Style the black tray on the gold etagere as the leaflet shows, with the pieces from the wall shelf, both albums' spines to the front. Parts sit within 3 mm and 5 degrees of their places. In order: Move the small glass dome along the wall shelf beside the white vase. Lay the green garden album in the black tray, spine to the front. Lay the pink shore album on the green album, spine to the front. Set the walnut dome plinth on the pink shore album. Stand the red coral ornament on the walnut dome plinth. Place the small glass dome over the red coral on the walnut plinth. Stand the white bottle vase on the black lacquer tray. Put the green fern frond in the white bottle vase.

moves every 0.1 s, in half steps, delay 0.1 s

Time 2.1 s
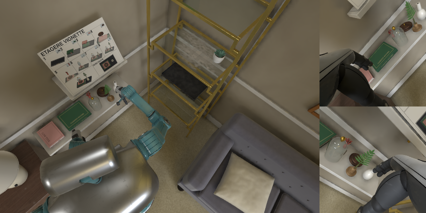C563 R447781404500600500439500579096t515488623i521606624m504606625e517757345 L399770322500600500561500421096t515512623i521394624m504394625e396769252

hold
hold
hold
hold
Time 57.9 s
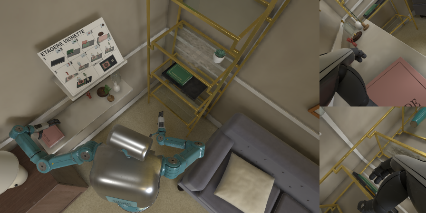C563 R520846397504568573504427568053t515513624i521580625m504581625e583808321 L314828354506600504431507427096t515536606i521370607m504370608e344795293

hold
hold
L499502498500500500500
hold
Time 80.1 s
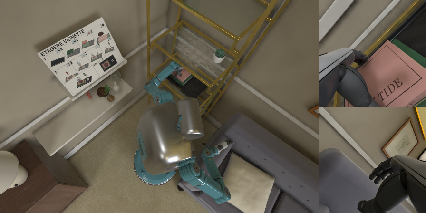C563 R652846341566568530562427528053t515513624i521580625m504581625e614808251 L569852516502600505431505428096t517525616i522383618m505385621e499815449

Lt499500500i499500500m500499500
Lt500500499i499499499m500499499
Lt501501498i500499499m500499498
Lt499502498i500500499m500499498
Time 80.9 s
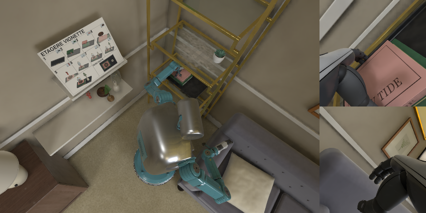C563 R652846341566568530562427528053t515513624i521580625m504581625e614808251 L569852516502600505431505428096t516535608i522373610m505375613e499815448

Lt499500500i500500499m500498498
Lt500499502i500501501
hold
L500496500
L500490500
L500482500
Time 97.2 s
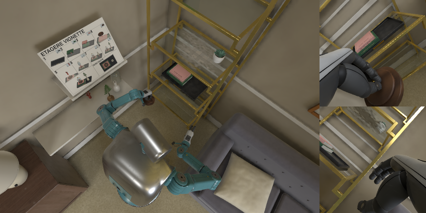C563 R585846367539569562537427558053t515513624i521580625m504581625e603808270 L498825428509600502434508426000t515460623i521449625m504446625e415813390

B509500500
B520499500
B533498499
B545498498
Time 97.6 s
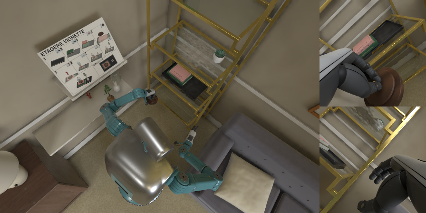C563 R589845369540568561537427557053t515513624i521580625m504581625e606808272 L503825430510599502433508426000t515460623i521449625m504446625e420813395

B553497497
B559497497
B562497497
B563496497
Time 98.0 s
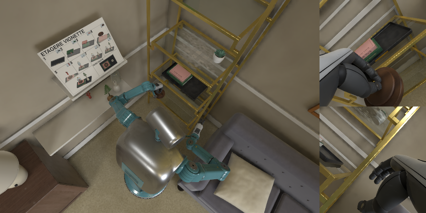C563 R605846385540568561538427557053t515513624i521580625m504581625e621808288 L519825447510599502432508427000t515460623i521449625m504446625e436813411

B560496497
B555497497
B549498497
B540498498
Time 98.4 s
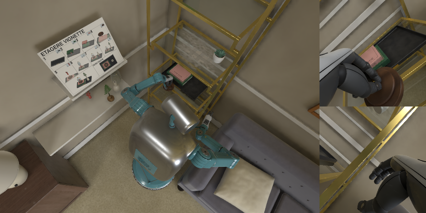C563 R625846403541569560538427557053t515513624i521580625m504581625e640808306 L540825466510599502432508428000t515460623i521449625m504446625e456813431

B529498499
B517499499
hold
hold
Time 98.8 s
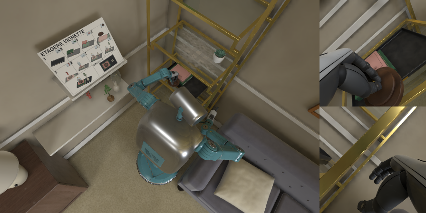C563 R635846412541569560539427557053t515513624i521580625m504581625e650808315 L550825476510600501431508428000t515460623i521449625m504446625e466813442

hold
hold
hold
hold
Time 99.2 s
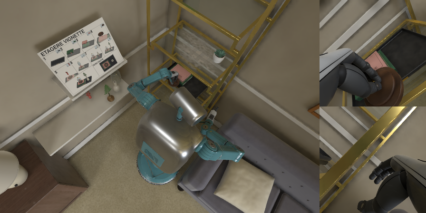C563 R635846412541568560539427557053t515513624i521580625m504581625e649808315 L550825476510599502431508428000t515460623i521449625m504446625e466813441

L507508521502498499500
L516518543504494498500
L525524563504492500500
L530528576506490499500
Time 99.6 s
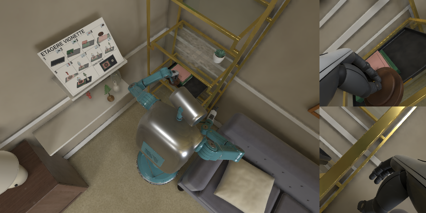C563 R635846412541568560539427557053t515513624i521580625m504581625e649808315 L551827480510599503433509427000t515460623i521449625m504446625e468814442

L534524579506488499500
L535520576504488498500
L537516571502488499500
L537516567502488499500
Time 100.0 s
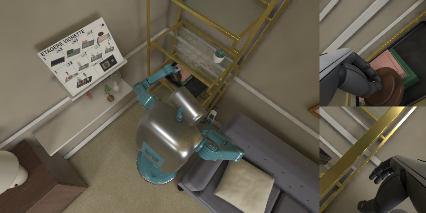C563 R635846412541568560539427557053t515513624i521580625m504581625e649808315 L558832497510599506439511422000t515460623i521449625m504446625e478815445

L536512565502488499500
L534512564502488499500
L529510553502490499500
L522506538502492499500
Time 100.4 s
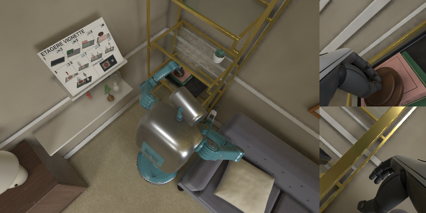C563 R635846412541568560539427557053t515513624i521580625m504581625e649808315 L566835511509599507446511417000t515460623i521449625m504446625e490814449

L512502521
hold
hold
hold
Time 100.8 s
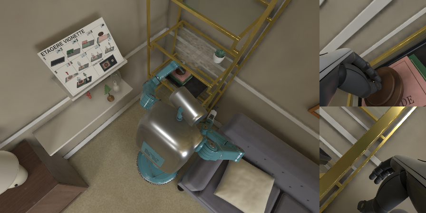C563 R635846412541568560539427557053t515513624i521580625m504581625e649808315 L569836516509599508448512415000t515460623i521449625m504446625e496813450

hold
hold
L497500499
hold
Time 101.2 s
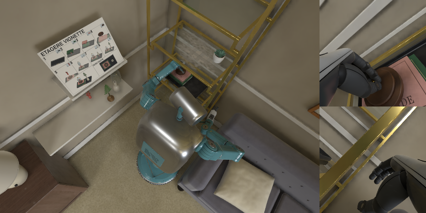C563 R635846412541568560539427557053t515513624i521580625m504581625e649808315 L569836516509599508449512415000t515460623i521449625m504446625e495813450

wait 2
L500500500
L502502499
L502508499
L504512498498500501500
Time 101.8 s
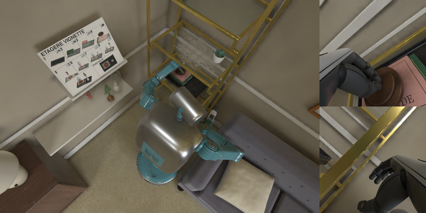C563 R635846412541568560539427557053t515513624i521580625m504581625e649808315 L568837516510599508449512415000t515460623i521449625m504446625e495813450

L502512499
L502510499
L500510500
L500508500
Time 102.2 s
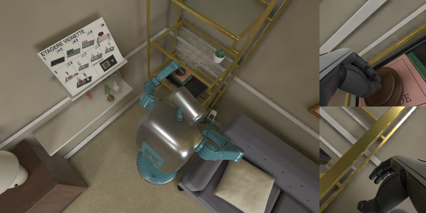C563 R635846412541568560539427557053t515513624i521580625m504581625e649808315 L569839515509599508449511415000t515460623i521449625m504446625e496814449

Lt500501500i500497500m500498500
Lt500507501i500490501m500492501
Lt500512501i501486501m500489500
Lt500512501i500487500m501490500
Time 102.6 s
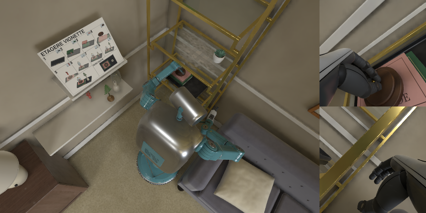C563 R635846412541568560539427557053t515513624i521580625m504581625e649808315 L569840515509599508449511415002t515462624i521446625m504443625e496814449

Lt500511500i499493500
Lt500508500
Lt499507500
hold
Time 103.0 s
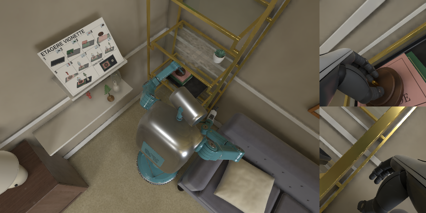C563 R635846412541568560539427557053t515513624i521580625m504581625e649808315 L569840515509599508449511415024t516472624i521433625m505434625e496814449

L500496500t499504501
L497488499
L497474499t500501501
L497464499t500497500
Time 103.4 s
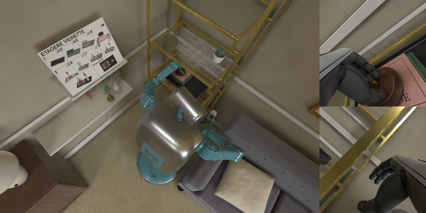C563 R635846412541568560539427557053t515513624i521580625m504581625e649808315 L569839515509599507448511415029t515477624i521433625m505433625e495814449

L497462497t500496500
L497470497
L499482498
Lt500499500
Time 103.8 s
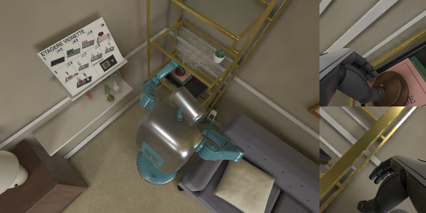C563 R635846412541568560539427557053t515513624i521580625m504581625e649808315 L568832515509599508449511415025t515474625i521433625m505433625e495812451

hold
hold
R497506488494506505500 L511496482501494493500t500505500i500495500m500494500
R495514474488514512500 L524492461500486487500t500509500i500491500m500491500
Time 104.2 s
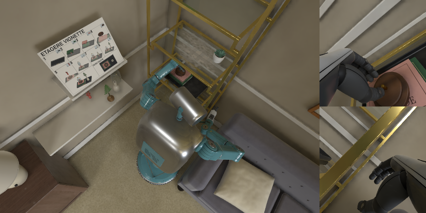C563 R635846412541569560539428557053t515513624i521580625m504581625e649808315 L568831515510599508449512415025t515473625i521433625m505433625e495812451

R491522460483522516500 L535488438502480479500
R489528452479528521500 L545484425501474473500
R487532449475530522500 L551484415502472471500
R490530450475528522500e489514505 L552484412501470469500
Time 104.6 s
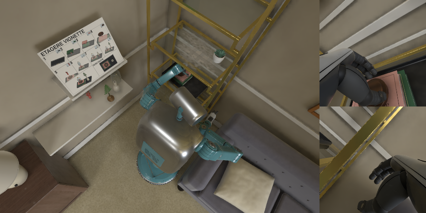C563 R633852403539581543558442557053t515513624i521580625m504581625e647811314 L577828501525596511466520408042t515481625i521425626m505425625e497819445

R492524458480524518500e492510506 L551484410501470469500
R492518468484518514500 L552484412499470470500
R496510482493510508500 L552484412500472471500
R499504494496504502500 L550486418501472473500e545522453
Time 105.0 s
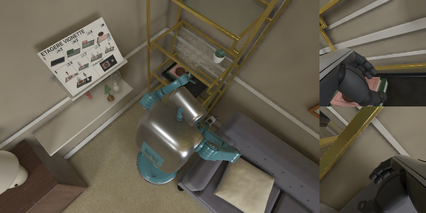C563 R631857394534591525573457554053t515513624i521580625m504581625e645814314 L589824482543588519492525403042t515482625i521424626m505424625e506828433

L542488433503478477500e531506477
R499500503500500500500 L530490451501484482500e520500491
L516496473499492489500e512498497
L507498490e504498500
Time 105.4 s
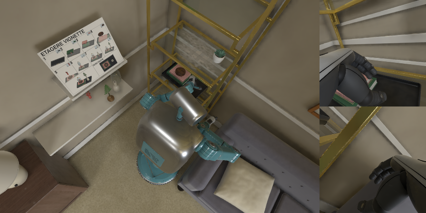C563 R630857394534591525573458553053t515513624i521580625m504581625e645814315 L597821469553581527511526404042t515482625i521424626m505424625e513831426

L502500499500500500500e501498502
hold
B499500500
B495501502
B489503506
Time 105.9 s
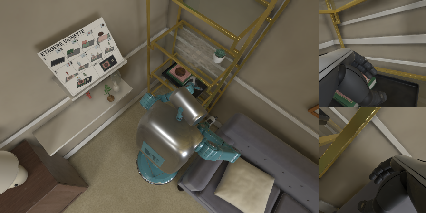C563 R630857393534591525573458553053t515513624i521580625m504581625e645814314 L597821469553580528511525404042t515482625i521424626m505424625e514831426

R499498498 B481506511
B473508516
B465510520
B458512523
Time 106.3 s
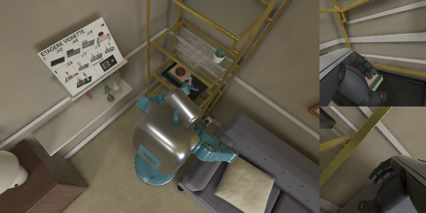C563 R622857392533591526572458556053t515513624i521580625m504581625e639814314 L586821467552580529514525404042t515482625i521424626m505424625e504831422

B453513526
B448514530
B443515533
B439516534
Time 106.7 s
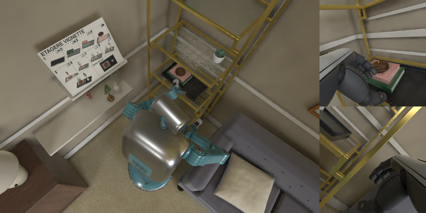C563 R599857388531591528567458561053t515513624i521580625m504581625e622814311 L557821459549580533522525406042t515482625i521424626m505424625e479831408

B436517536
B434518537
B433518538
B433518538
